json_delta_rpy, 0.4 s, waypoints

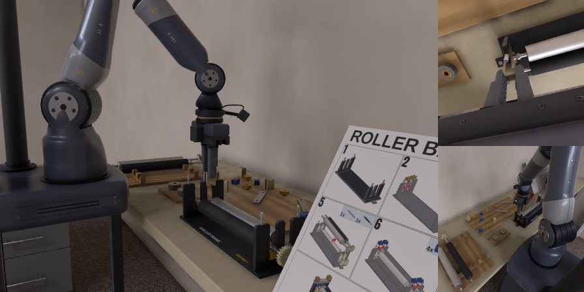R 343 -151 112, -1 1 -100, 0 -100 -1, 16. Base. Camera -94 -979 337, 48 86 -17, 87 -49 0

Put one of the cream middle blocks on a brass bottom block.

{"arm": {"position": {"x": -0.3, "y": 0.2, "z": -10.4}, "rotation": {"roll": 0.1, "pitch": 0.0, "yaw": 0.0}, "grip": 0.08}, "base": {"forward": 0.0, "left": 0.1, "turn_left": 0.0}}
